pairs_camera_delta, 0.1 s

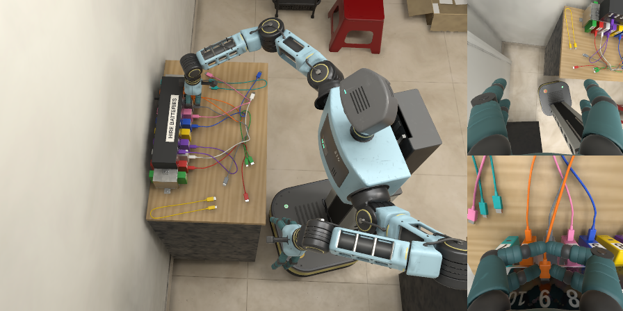R -155 -230 1792, -2 40 92, -4 92 -40, 0, tips 19 -5 108, 19 7 108, -19 13 107, -19 -14 107. L 133 250 1287, -32 25 91, -1 -97 25, 112, tips 19 66 131, 19 -66 131, -19 -66 131, -19 66 131. Base. Camera 2435, -1 -40 -92

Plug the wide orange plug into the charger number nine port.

R: position x=-3 y=+0 z=+1 thumb thumb_x=+0 thumb_y=+7 thumb_z=-5 index index_x=+0 index_y=-10 index_z=-7 middle middle_x=+0 middle_y=-9 middle_z=-6 ring ring_x=+0 ring_y=+10 ring_z=-6 | L: position x=-1 y=+0 z=+0 rotation rx=+0.0 ry=+0.1 rz=+0.0 | base forward=+0 left=+0 turn_left=+0.0
